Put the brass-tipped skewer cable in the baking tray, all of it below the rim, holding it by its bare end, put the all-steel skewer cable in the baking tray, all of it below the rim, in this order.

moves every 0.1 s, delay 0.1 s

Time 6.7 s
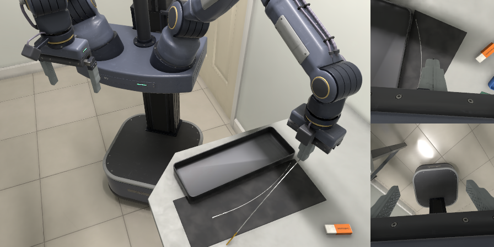C547 R429625402500600500403500526110e392548469 L569646364500600500562500422000e538564432

L482450494
L485455505500502500500
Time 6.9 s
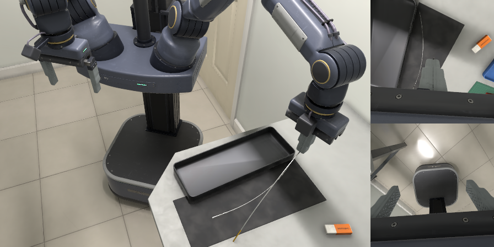C547 R429625402500600500403500526110e392548469 L566638362500600500563500423000e536562433

L489460516500504500500
L492467526500506501500
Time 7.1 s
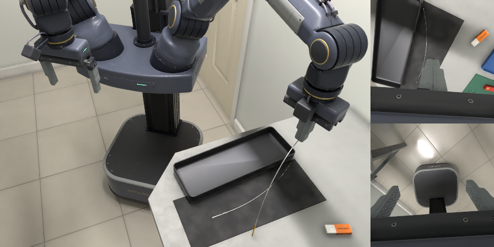C547 R429625402500600500403500526110e392548469 L563628364501600500562499421000e534559435

L493475532500507501500
L494484536501507500500
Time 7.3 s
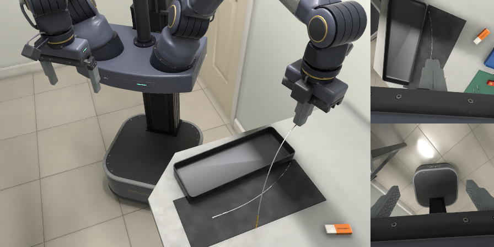C547 R429625402500600500403500526110e392548469 L561621371500600500557500418000e533553445

L494490537501508500500
L494495536500508500500
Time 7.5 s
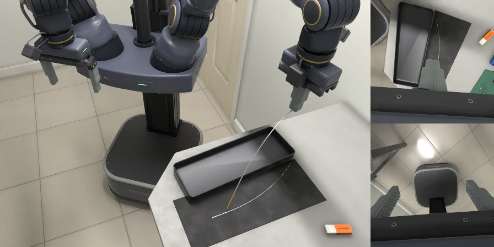C547 R429625402500600500403500526110e392548469 L560619377500600500553500416000e533551448

L495497535500507500500
L495499530500506500500
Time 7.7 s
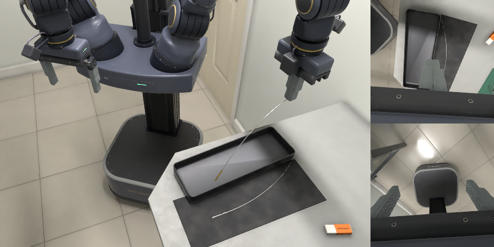C547 R429625402500600500403500526110e392548469 L559618387500600500547500412000e532546459

L496499525500505500500
L497499519500503500500
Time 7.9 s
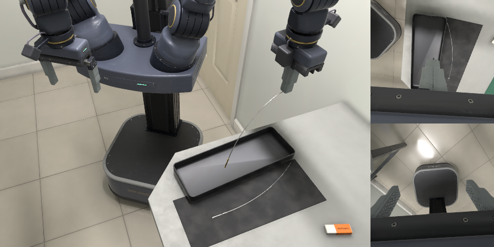C547 R429625402500600500403500526110e392548469 L558619391500600500544500410000e532545462

L498499512500502500500
L499499506
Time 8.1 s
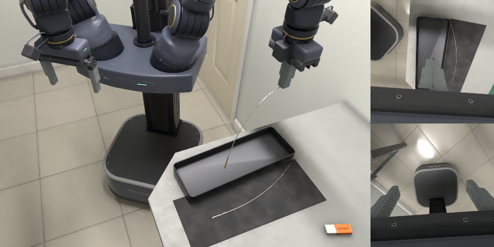C547 R429625402500600500403500526110e392548469 L558619395500600500542499409000e531544467

hold
hold
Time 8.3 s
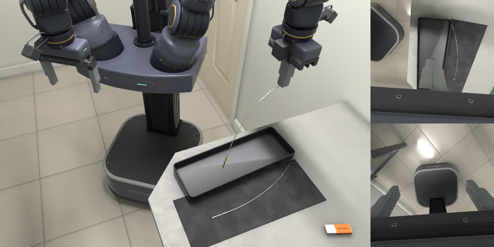C547 R429625402500600500403500526110e392548469 L558618395500600500542500409000e531544467

L499499501
hold
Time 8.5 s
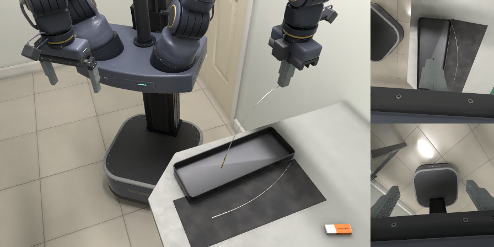C547 R429625402500600500403500526110e392548469 L558618395500600500542500409000e531544467

hold
hold
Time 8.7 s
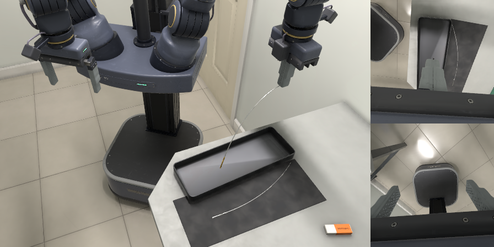C547 R429625402500600500403500526110e392548469 L558619395500600500542500409000e531544467

hold
hold
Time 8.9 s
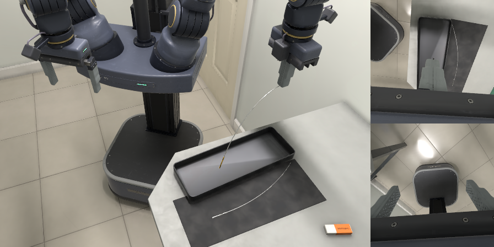C547 R429625402500600500403500526110e392548469 L558619395500600500542500409000e531544467

hold
hold
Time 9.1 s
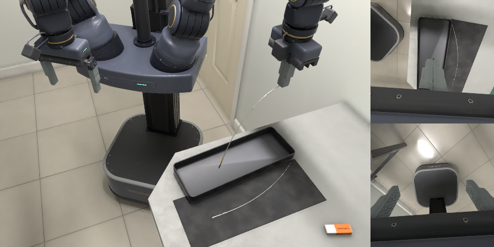C547 R429625402500600500403500526110e392548469 L558619395500600500542500409000e531544467

hold
hold
L499501501500503500500
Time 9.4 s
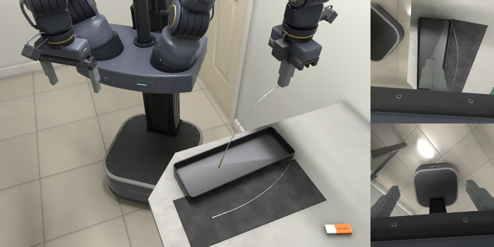C547 R429625402500600500403500526110e392548469 L558619395500600500542500409000e531544467

L499505501500506500500
L499518502500509500500
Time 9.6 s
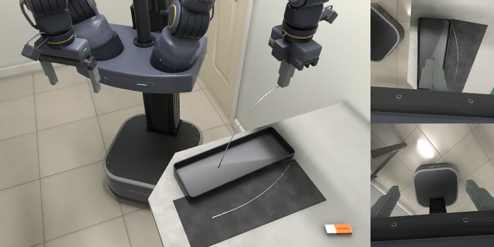C547 R429625402500600500403500526110e392548469 L558619395500600500541500409000e531544467

L500531502500510500500
L502542502500507500500
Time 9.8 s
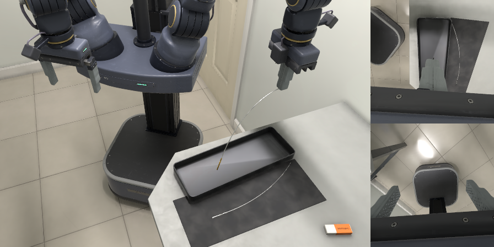C547 R429625402500600500403500526110e392548469 L558622395500600500535500406000e531544466

L503546503500503500500
L506548505
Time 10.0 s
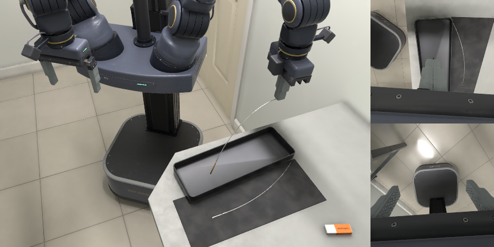C547 R429625402500600500403500526110e392548469 L558632395500600500529500404000e532545464

L508548505
L508549506
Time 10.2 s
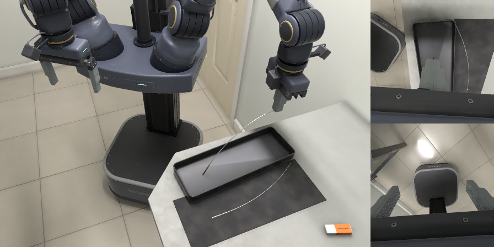C547 R429625402500600500403500526110e392548469 L559643396500600501528501404000e533546460

L508548506
L507547505
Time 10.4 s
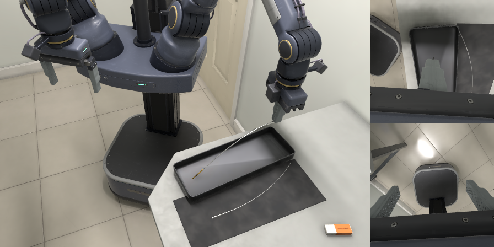C547 R429625402500600500403500526110e392548469 L561654397500600501528501404000e535549454

L506546504
L504540503
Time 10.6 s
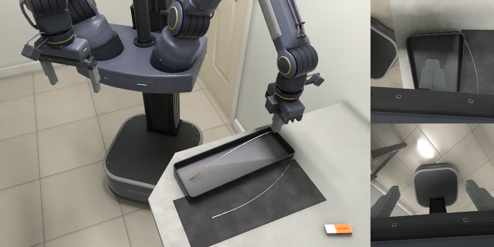C547 R429625402500600500403500526110e392548469 L563665398500600501528501404000e537552449

L502532502
L500522501
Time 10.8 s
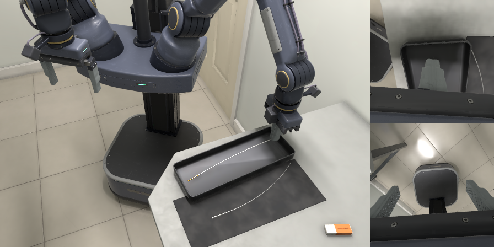C547 R429625402500600500403500526110e392548469 L564674398500600501528501404000e540557444

L499513501499500500514
L499506501
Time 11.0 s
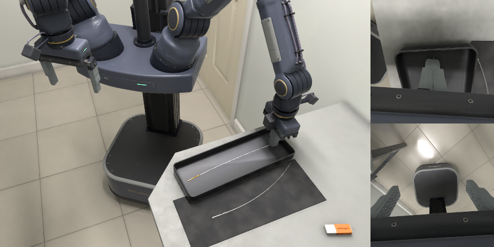C547 R429625402500600500403500526110e392548469 L564680398500600500528501404000e542560441

hold
hold
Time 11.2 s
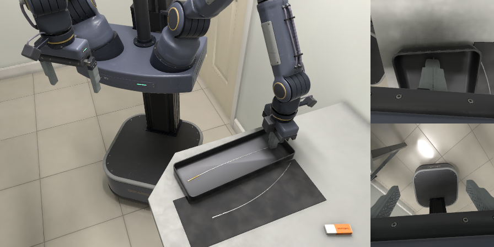C547 R429625402500600500403500526110e392548469 L564681398500600500528500404000e542560440

hold
hold
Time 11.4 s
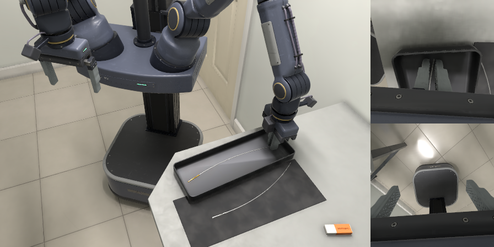C547 R429625402500600500403500526110e392548469 L564681398500600500528500404014e542560440

hold
hold
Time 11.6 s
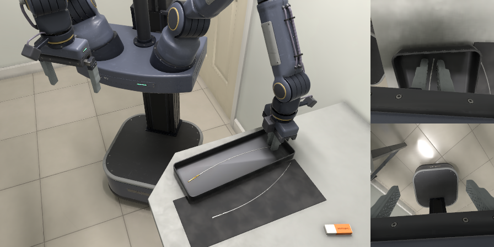C547 R429625402500600500403500526110e392548469 L564681398500600500528500404014e542560440

hold
hold
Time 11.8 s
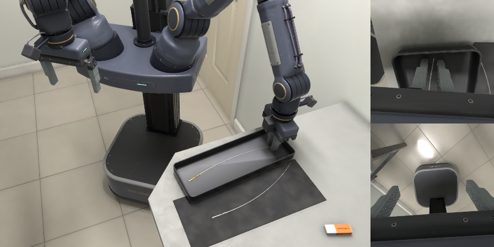C547 R429625402500600500403500526110e392548469 L564681398500600500528500404014e542560440

L498490498
L496481493500498500500
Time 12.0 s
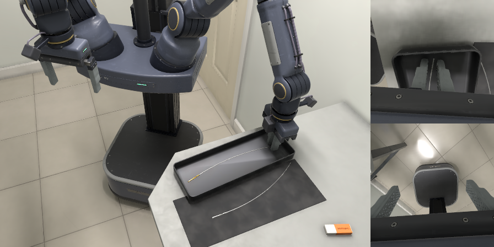C547 R429625402500600500403500526110e392548469 L564681398500600500528500404014e542560440

L489476479500496500500
L483476465500493500508
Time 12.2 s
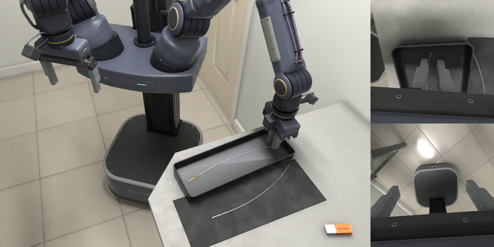C547 R429625402500600500403500526110e392548469 L563676395500600500530500405014e541558442

L479482456500491500500
L477490453500491500500
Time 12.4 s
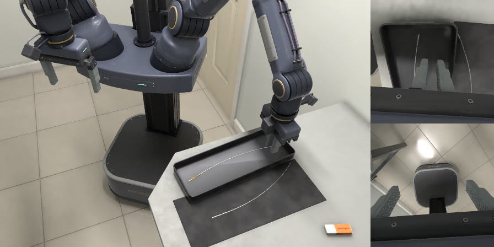C547 R429625402500600500403500526110e392548469 L558671384500600500537500407014e537559438

L476496451500491500500
L477501451500491500500
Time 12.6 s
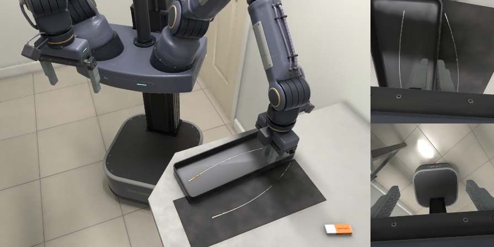C547 R429625402500600500403500526110e392548469 L554670376500600500542500409021e536560435

L479508455500491500500
L482513462499492500500
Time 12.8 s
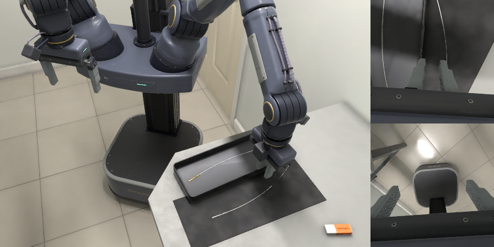C547 R429625402500600500403500526110e392548469 L548671362500600501550501413022e531568424

L488513477499495500500
L494512489
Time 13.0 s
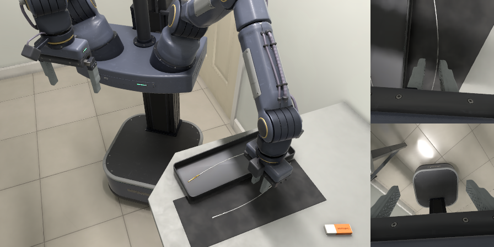C547 R429625402500600500403500526110e392548469 L546675356500600501554501416022e530572420

L498506497
hold
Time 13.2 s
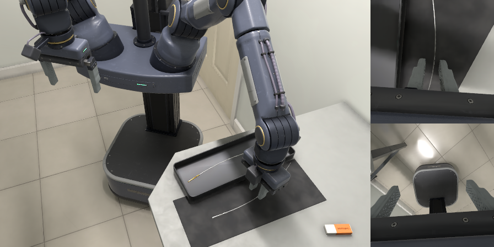C547 R429625402500600500403500526110e392548469 L545677355500600500554501416022e530573419

hold
L500504501500500500497
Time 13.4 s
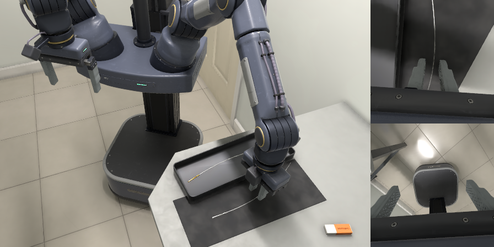C547 R429625402500600500403500526110e392548469 L545677355500600500554500416022e530574418

L501508500500500500496
L501510500
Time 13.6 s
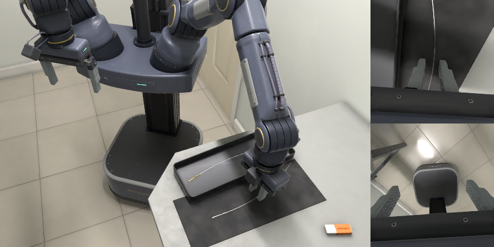C547 R429625402500600500403500526110e392548469 L545678355500600500554501416022e530574418

L500509501
L499506501
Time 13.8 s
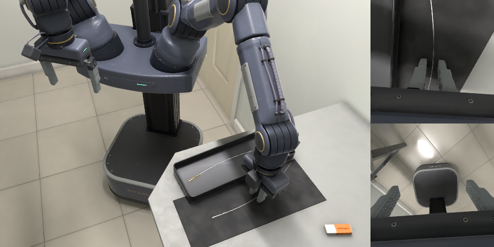C547 R429625402500600500403500526110e392548469 L546680355500600500554501416018e530576417

L499503501
L500501501
